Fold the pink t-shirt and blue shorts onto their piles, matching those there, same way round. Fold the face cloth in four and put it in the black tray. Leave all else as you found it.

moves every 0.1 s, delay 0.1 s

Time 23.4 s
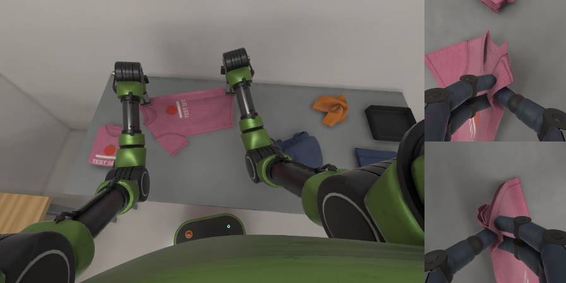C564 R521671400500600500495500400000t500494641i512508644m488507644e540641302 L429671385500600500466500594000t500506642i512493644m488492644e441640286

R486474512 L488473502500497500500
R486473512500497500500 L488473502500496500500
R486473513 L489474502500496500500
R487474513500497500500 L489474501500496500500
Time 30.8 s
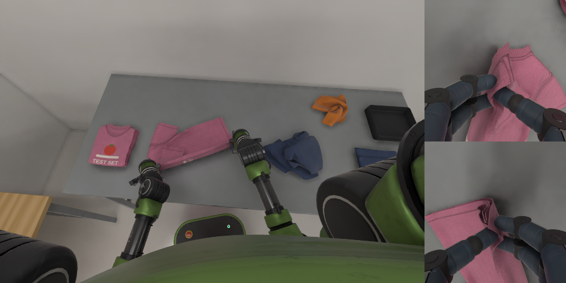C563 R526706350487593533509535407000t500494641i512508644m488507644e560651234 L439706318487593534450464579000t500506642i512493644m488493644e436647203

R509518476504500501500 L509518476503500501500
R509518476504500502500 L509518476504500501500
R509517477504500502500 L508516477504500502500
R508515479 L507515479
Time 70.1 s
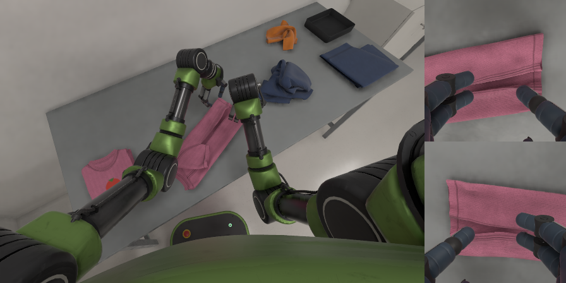C564 R526664366493600505462502408044t500469645i512530647m488530647e546652275 L503664382507600495577498563045t500532645i512469647m488469647e461633294

R500503501 L500504501
R502508503 L502508502500499500500
R503514506 L504514505
R505518508500501500500 L505518507501498500500
R506522510500501499500 L506522510501498501500
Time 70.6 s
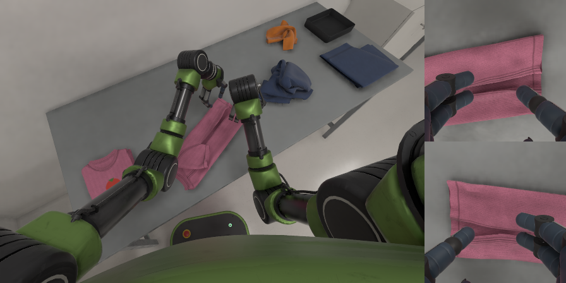C564 R526667367493600505461502408044t500469645i512530647m488530647e547652275 L504667383507600494577498564045t500532645i512469647m488469647e462632295

R507525511499501499500 L506525511501498501500
R507527512 L507526511501498501500
R507526512500501500500 L507527511501498500500
R507525511500501499500 L507525510501498500500
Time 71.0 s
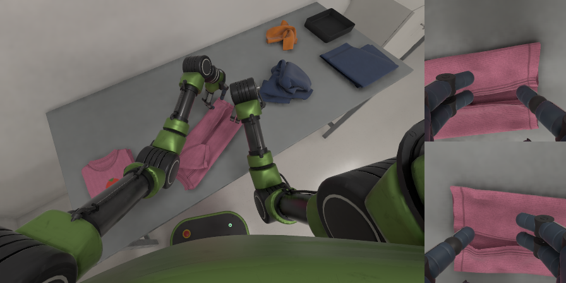C564 R529675371493600504461501408044t500469645i512530647m488530647e547652275 L506675387506600495575499566045t500532645i512469647m488469647e463631296

R506522510 L506522509501498500500
R505518508500501499500 L505518507
R503513506 L504513506501499500500
R502508503 L502508503
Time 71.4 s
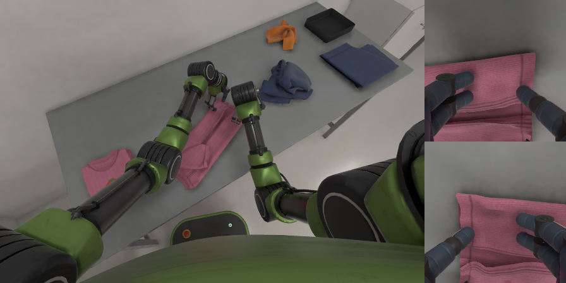C564 R531683375494600504460501408044t500469645i512530647m488530647e547652276 L508683390506600496574499567045t500532645i512469647m488469647e464628298

hold
hold
hold
hold
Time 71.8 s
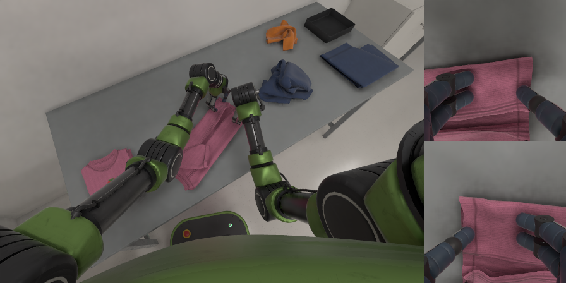C564 R532685376494600504459501409044t500469645i512530647m488530647e547652276 L509685391506600496574498568045t500532645i512469647m488469647e465627299

hold
R499500499 L499500499
R499501499 L500502498
R499502499 L500503498
L500504498
R500502499 L499504499
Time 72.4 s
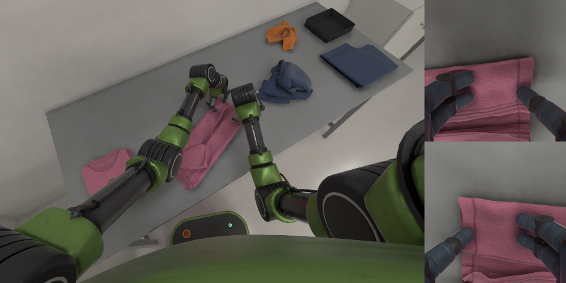C564 R531686376494600504459501409044t500469645i512530647m488530647e547652276 L509686391506600496574498568045t500532645i512469647m488469647e465627299

L499504499
R500502499 L499503499
hold
R499501500
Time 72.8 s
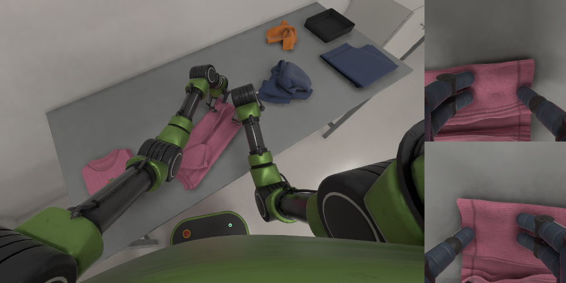C564 R532687376494600504459501409044t500469645i512530647m488530647e547652276 L509687391506600496574498568045t500532645i512470646m488469647e465627300

R499502500 L500503499
hold
R499502499 L499502499
R499502498t500506498i500495499m500495499 L498502498t500493499i500505499m500506499
R499502497t500513497i500490498m500490498 L498503497t500485496i500511498m500511498
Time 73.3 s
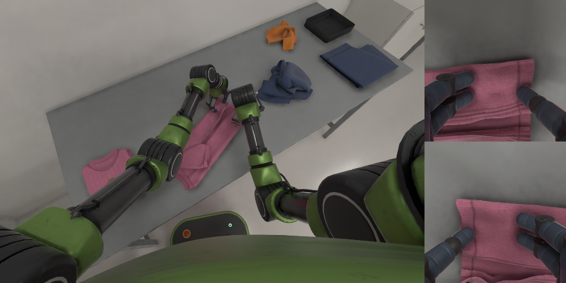C564 R531687376494600504459501409045t500469645i512530646m488530647e547652276 L509687392506600496574498568045t500532645i512469646m488469647e465627300

R498502497t500522493i500483496m500483496 L497503497t500477492i500518495m500519495
R498502496t500525490i500479494m500479494 L497502497t500475490i500521494m500521494
Rt500519493i500483496m500483495 L497501497t500484494i500516496
R499500496t500507499i500491499m500492499 L497501496t500495500i500508499m500507499
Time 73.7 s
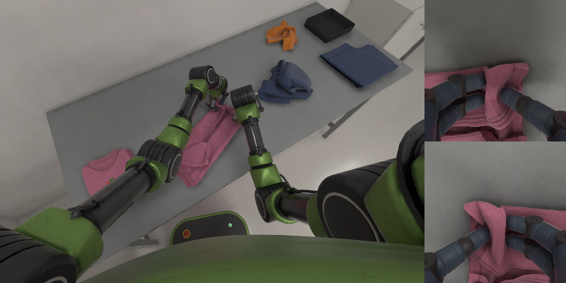C564 R531688375494600504459501409008t500490639i512515642m488514643e547652275 L508688391506600496574498568007t500510639i512486642m488486642e464628299

R499500496t500501502i500497501m500497501 L497501496t500500503i500502502m500502502
R498502495t500499502i500499501m500498501 L497502496t500502503i500500502m500500502
R498502496t500498503i500500502m500499501 L497502496t500502503
R498502496i500501502m500500501 L497503496t500502502i500499501m500499501
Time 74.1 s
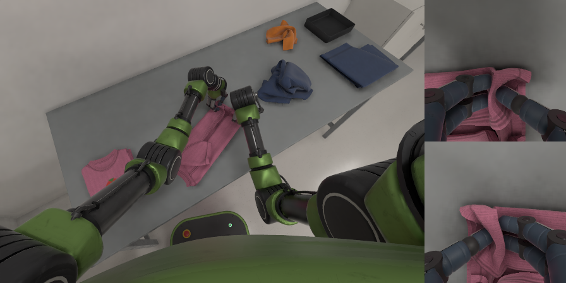C564 R531688374494600504459501409004t500490641i512511643m488512644e548652275 L507688390506600496574498568003t500509641i512490643m488489644e464629298

R498503496 L497503496t500502502i500498502
R498503495t500502500i500500501m500499500 L497504496t500501501
R498503495t500504499i500499500m500497499 L497504495t500496499i500502500m500503500
R498503495t500507498i500497500m500495499 L496504495t500492497i500505499m500506499
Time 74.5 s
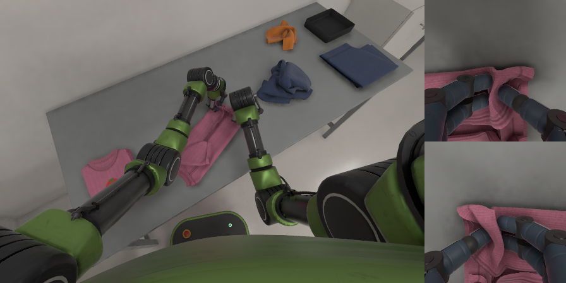C564 R530688374495600504459502409005t500488643i512510644m488511645e548652274 L507688390506600497574497568005t500511643i512490644m488489644e463629297

R498503495t500513494i500492497m500490496 L496504495t500485493i500510496m500511496
R498503495t500518491i500487495m500486494 L496504495t500482490i500513494m500514494
R498503495t500521489i500486494m500484493 L496504495t500480489i500514493m500515493
R498503495t500521489i500485494m500484493 Lt500480489i500514494
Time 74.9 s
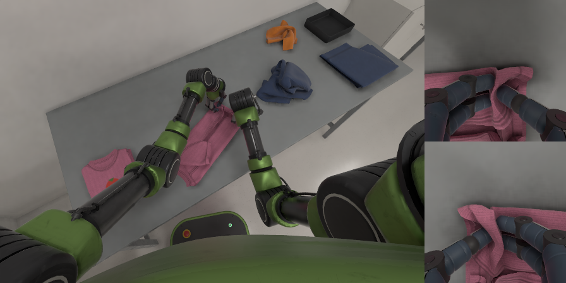C564 R530688373494600504459502409002t500490642i512509644m488510644e548652273 L506688389506600497574498568001t500510642i512492643m488492644e463630296

L497504496
R498503496
Ri500485493 L497503497
hold
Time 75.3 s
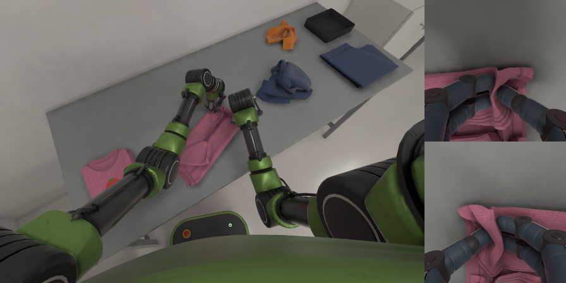C564 R529688372494600504459502409002t500490642i512509644m488509644e548652273 L505688388506600497574497568000t500510642i512492643m488492644e462631296

hold
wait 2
R499500498 L499500497
R498497497500500500500 L499497496
R497491496 L498491495500499500500
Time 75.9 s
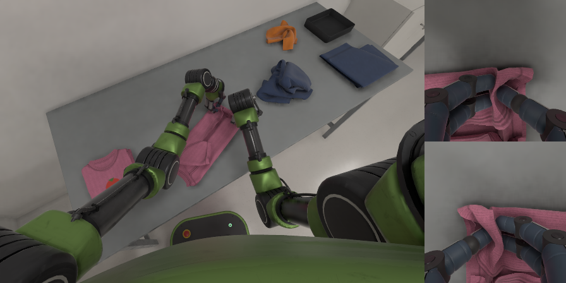C564 R529688372495600504459502409002t500490642i512509644m488509644e548652272 L505688388506600497574498568000t500510642i512492643m488492644e462631296

R496486495501500499500 L498485494
R495481494m500484493 L498481492501499499500t500480489
R494479493502500499500 L497479491502500499500
R493478493502500499500 L496479490502500499500
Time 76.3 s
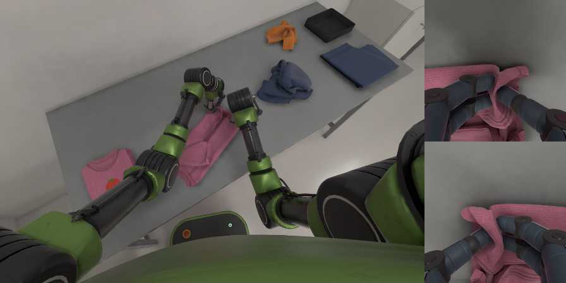C564 R528684370495600505459502409002t500490642i512509644m488509644e548652272 L505684386506600497573497568000t500509642i512493643m488492644e462633293

R493479492502500499500 L495479489502500499500
R492480490502500499500 L495479489
R492481489502500498500m500484492 L494480488502500499500
R491482487502500498500 L492481487502500499500
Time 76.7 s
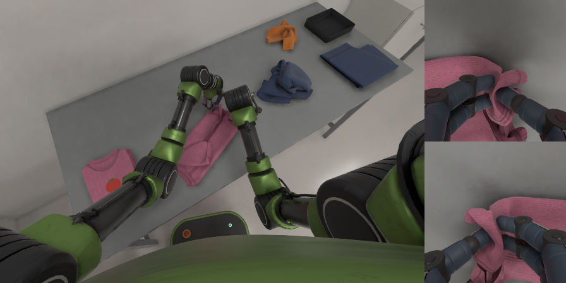C564 R526677368496600507459505409002t500490643i512509644m488509644e547652271 L503677383508600499573495568000t500509642i512493643m488492644e460636290

R491482487502501498500 L491482486502500498500
R491483486503500498500 L490484486502500498500
R492485487 L491486487502500498500
R493489488502500499500 L492489489502500499500
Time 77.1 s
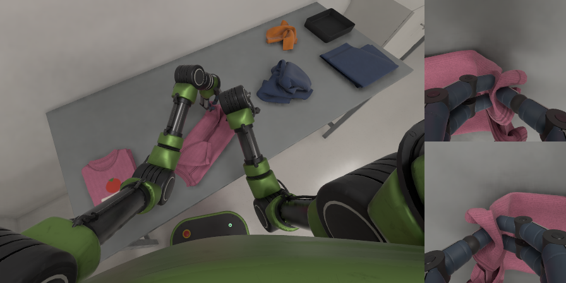C564 R523671364499599510459509409002t500490643i512509644m488509644e547653270 L501671379510600502573491568000t500509642i512493643m488492644e458639285

R495491491t500521488 L494491492502500499500
R496495494 L496495494
hold
hold
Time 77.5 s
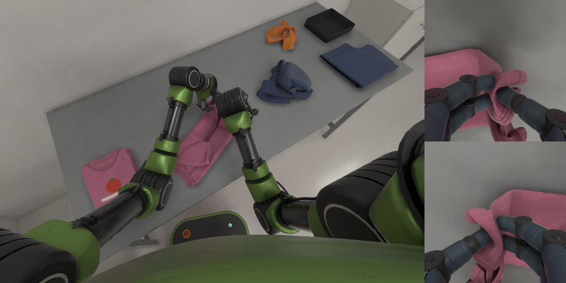C564 R521667361499599512459511409002t500490643i512509644m488509644e547653268 L498668376511599504573489568000t500509642i512493643m488492644e457641283

hold
R498497496501500499500 L498496497
R497494493 L496493494
R494490489502500499500 L494489490501499499500
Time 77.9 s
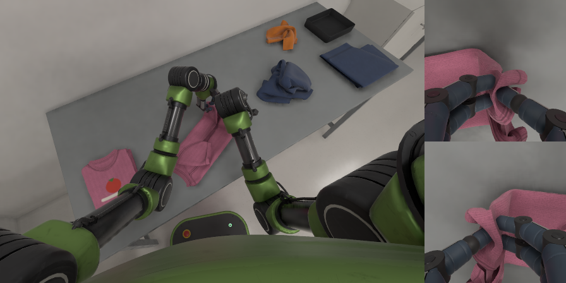C564 R521667360500599512459511410002t500490643i512509644m488509644e547653268 L498667375511599504573489568000t500509642i512493643m488492644e457641282

R491487486502500499500 L491487486502499498500
R489485483503500498500 L489486483502500498500
R487485481 L487485481502500498500
R486487479503500498500 L487487480502500498500
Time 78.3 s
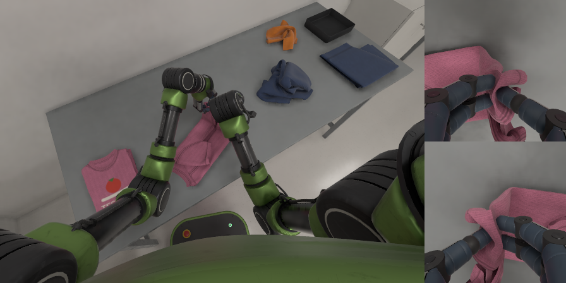C564 R518663356502599515459514410002t500490643i512509644m488509644e547653267 L495663371513599506572486568000t500509642i512493643m488492644e455643279

R486489479503500498500 L487489479503500498500
R486492478503500498500 L487492479
R486495478502500498500 L486495478503500499500
R486498478502500498500 L485498478503500498500
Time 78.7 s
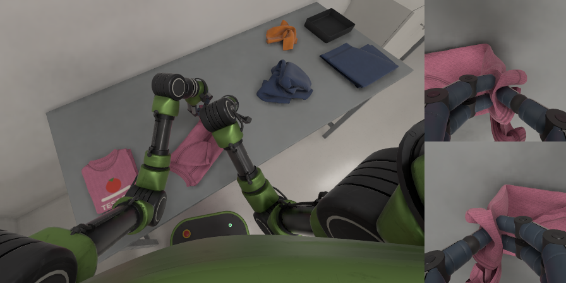C564 R513659349504598518459518410002t500490643i512509644m488509644e547653264 L491659364515598510572483568000t500509642i512493643m488492644e452646273

R485500477503500498500 L485500477503500498500
R485501477503500498500 L485501477502500498500
R485502476503500498500 L485502476502500498500
R485503477503500498500 L485502476503500498500
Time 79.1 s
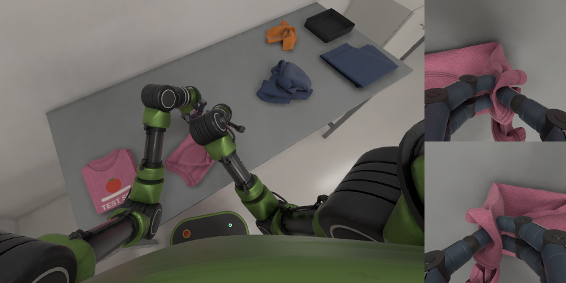C564 R508659341506597522460522411002t500490643i512509644m488509644e548654261 L486659357517598513571479567000t500509642i512493643m488492644e449650265

R485503477503500498500 L486503477503500498500
R486505478503500498500 L486504478503500498500i500514494
R486507478502500498500 L486506478502500498500
R487509479502500498500 L486509479502500498500
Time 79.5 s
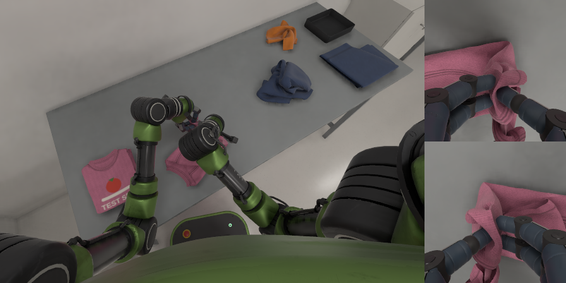C564 R502661333509596526461527412002t500490643i512509644m488509644e551654258 L480661349520597517570474566000t500509642i512493643m488492644e446653252

R487511479502500499500 L487512479503500498500t500480489
R487514480502500499500 L487514480
R487516480503500499500 L488515480503500499500
R488516481502500498500 L488515480502500499500
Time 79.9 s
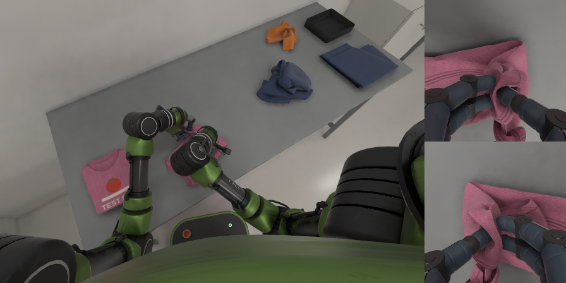C563 R498665327511595528461530413002t500490643i512509644m488509644e552654257 L476665343522596519570471565000t500509642i512493644m488492644e445654244

R488516481502500498500 L488516481502499499500
R489516482 L488516482502499499500
R489517482502500499500 L489517482502500499500
R489517483 L489517482502500499500
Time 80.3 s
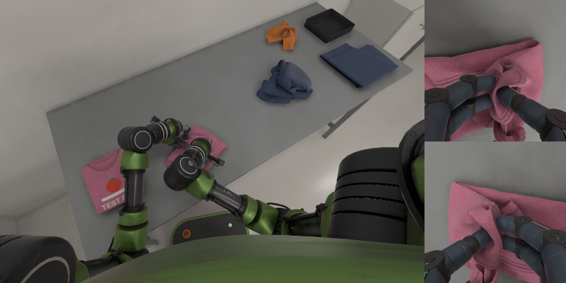C563 R494671321513594530462533414002t500490643i512509644m488509644e554654257 L472670337523595522569468565000t500509642i512493644m488492644e444654234

R490518483 L490518483502500499500
R491518484501500500500 L491517484
R492516486 L492516486501500499500
R494513489501500499500 L493513489
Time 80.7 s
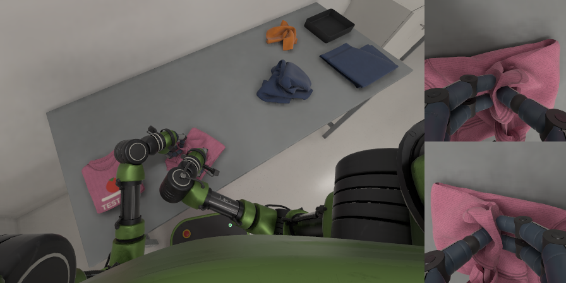C563 R491677316513594532462535414002t500490643i512509644m488509644e555654256 L468676331524594524569466564000t500509642i512493644m488492644e444653224

R495510492 L495510492
R497506495 L497506495
L499503497
hold
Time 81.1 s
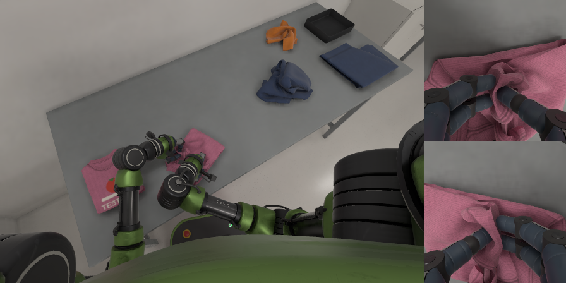C563 R489680314514593533462536415002t500490643i512509644m488509644e555654257 L466680329525594524569466564000t500509642i512493644m488492644e445652220

hold
hold
hold
hold
L501499500
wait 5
Rt500520490i500486494m500485494 Lt500481490i500513494m500513494
Rt500518491i500488495m500487495 Lt500483491i500511495m500511495
R500500498t500517492i500489495m500488495 L500500498t500484493i500510496m500511496
Rt500511495i500492497m500492497 Lt500489496i500506498m500507498
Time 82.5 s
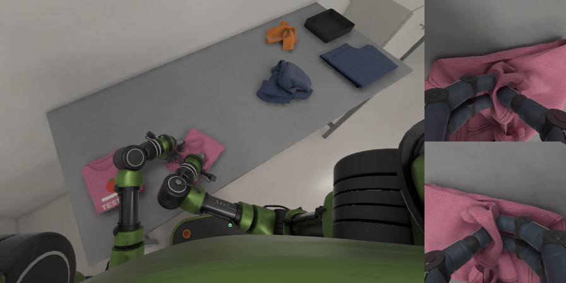C563 R489680314514594532462535415002t500490643i512509644m488509645e555654257 L467680329525594524569466564000t500509642i512493644m488492644e445652220

R499499497500500501500t500499500i500502500m500502500 L499499497t500501500i500496501m500497501
R499499497t500491502i500509502m500508501 L498499497t500509502i500490502m500491502
R498499496499500501500t500490503i500509502m500509502 L498499496t500510502i500490502m500491502
R498499495t500487503i500511502m500511502 L498500495499501501500t500512503i500489502m500489502
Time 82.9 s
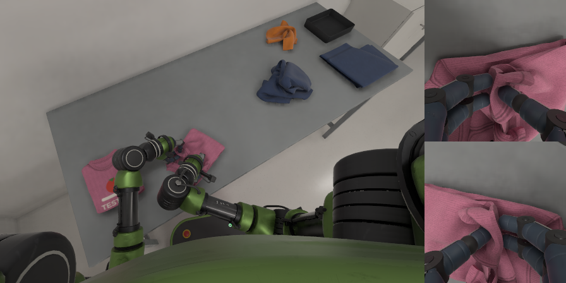C563 R488680313513594532462535414015t500484645i512515646m488515646e555654257 L466680328525594524569466564014t500516644i512485646m488485646e445652219

R497499495499500501500t500494501i500506501m500506501 L497499495t500506501i500494501m500494501
R497499494499500501500t500494500i500507500m500507500 L496499494t500507500i500493500m500493500
R496498493498500502500t500498500i500503500m500503500 L496499493499500501500t500503500i500496500m500496500
R493495488496500503500t500494500i500506500m500506500 L493497488496500503500t500507500i500493500m500493500
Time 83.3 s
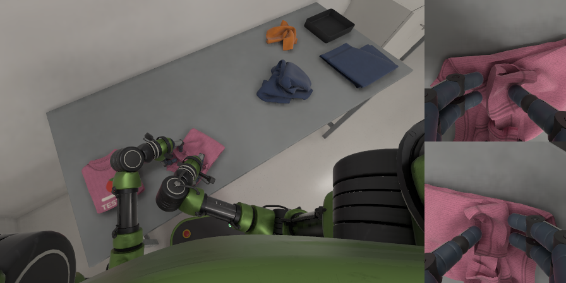C563 R487680311512594531461533414031t500475646i512523647m488523647e554654257 L465680326524594523569467564030t500524645i512477646m488477647e445652218

R490491484493500505500t500497500i500503500m500503500 L490493484494500505500t500504500i500496500m500496500
R491484485491500506500t500495500i500505500m500505500 L491485485491500506500t500505500i500495500m500495500
R494478490489500507500 L493477489489500507500
R499470497489500508500 L498470496489500508500
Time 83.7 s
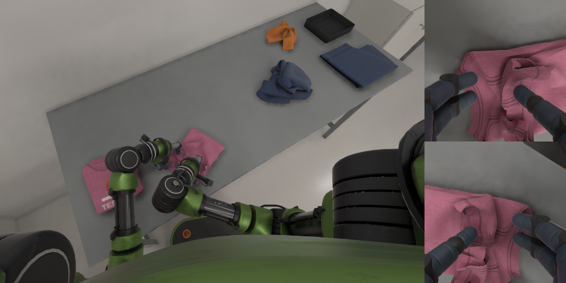C563 R484676306506597522459522411041t500470646i512528647m488528647e552654258 L462676322518597514571477566041t500530646i512472647m488472647e445652220

R503467503489499507500 L502466503489500508500
R506471507491499506500 L506471508490501507500
R508480511492499505500t500501500i500499500m500499500 L508479511491501505500t500499500m500501500
R511489516494500505500 L511488516493501504500i500501500
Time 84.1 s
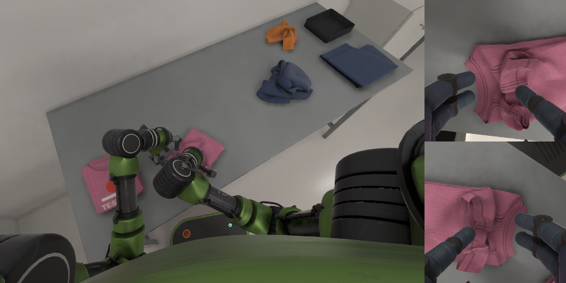C563 R485666308498599510459508409042t500470646i512529647m488529647e549654259 L462666323510600502573491568042t500530646i512471647m488471647e444654234

R514493521494500504500 L514493521494501504500i500501500
R517496526495500503500t500502500i500499500m500498500 L517496527495502504500t500496499i500503499m500503499
R520497530495500503500m500499500 L519497531495503503500t500498500i500503500m500502500
R521498532496500503500t500505499i500497499m500496499 L520497532496502503500t500496499i500503499m500504499
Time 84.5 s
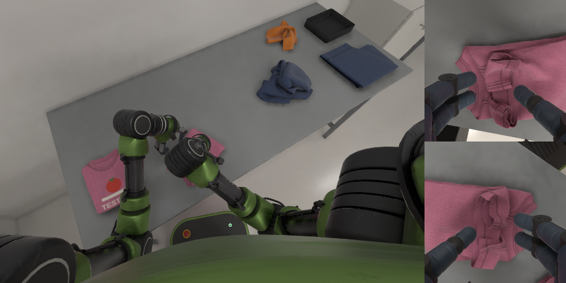C563 R489664315494600503459501409040t500471646i512528647m488528647e549654259 L467665330505600496574499567038t500528645i512472646m488473646e444654245

R521499531496500503500t500502500i500498500m500498500 L520498532496502503500t500499500i500502500m500501500
R520500529496500503500i500498500 L520500530496501503500t500497500i500502500m500502500
R518503526496500504500i500501500 L519502527495501503500t500500501i500501501m500500501
R517508525495500504500i500499500 L517507525495500503500t500498500i500501500m500502500
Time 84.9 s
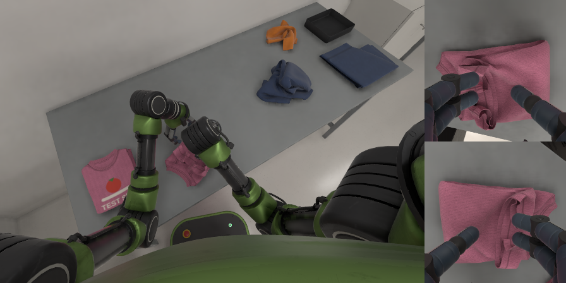C564 R496664325490599498459494409035t500474646i512526646m488526647e548654261 L473664341502599490576505565033t500525645i512475646m488475646e447651259

R516512523495500504500t500501500m500499500 L516512523495500504500t500500501i500499500m500501500
R515516522495500503500 L515516521496500503500t500501500i500501500
R514517519496500503500i500499500 L514517519496500503500t500501500
R511515515497500503500 L511515515497500502500
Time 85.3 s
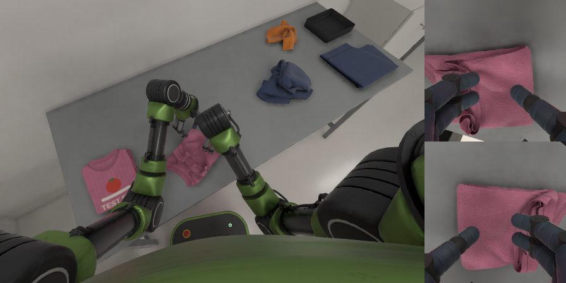C564 R502669333485599491460486410034t500474646i512525646m488525647e548654262 L479669349497599484575513565033t500525646i512475646m488476646e450648269

R508512510498500502500 L508511511498500502500
R505507505 L504507505499500501500
Li500499500
hold
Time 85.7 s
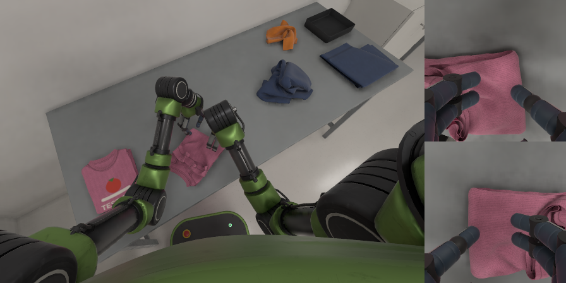C564 R504673337483598488460482410033t500474646i512525646m488525647e548654263 L481673352495598481575516564033t500526645i512476646m488476646e452646273

L500499499
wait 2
R500502500 L500502500
R501505500 L501506500
R502510501 L501510501
